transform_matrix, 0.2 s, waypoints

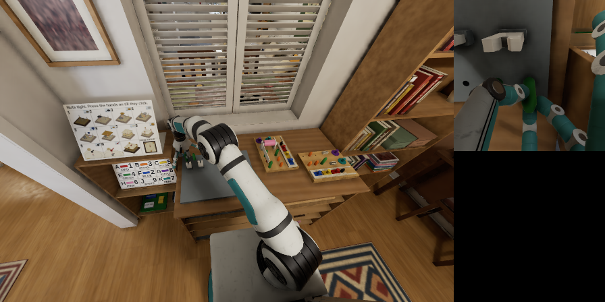R 675 361 71, 0 0 -100, 82 58 0, 10, tips 0 -14 145, 100 -33 139, 8 10 146, -7 11 146, -100 -33 139. Base. Head -8 48. Camera 35 202 809, 65 -11 -75, -14 -99 2
matrix: -0.579 0.815 0.002 0.675 0.815 0.579 0.000 0.361 -0.001 0.002 -1.000 0.071; gripper: 0.010; thumb: 0.000 -0.014 0.145; index: 0.100 -0.033 0.139; middle: 0.008 0.010 0.146; ring: -0.007 0.011 0.146; little: -0.100 -0.033 0.139
base: 0.000 0.000 0.000
head: -0.141 0.838

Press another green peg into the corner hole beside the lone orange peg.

matrix: -0.575 0.818 -0.003 0.675 0.818 0.575 -0.004 0.361 -0.002 -0.005 -1.000 0.075; gripper: 0.027; thumb: 0.000 0.022 0.112; index: 0.093 -0.031 0.143; middle: -0.013 -0.017 0.117; ring: 0.013 -0.018 0.117; little: -0.093 -0.031 0.143
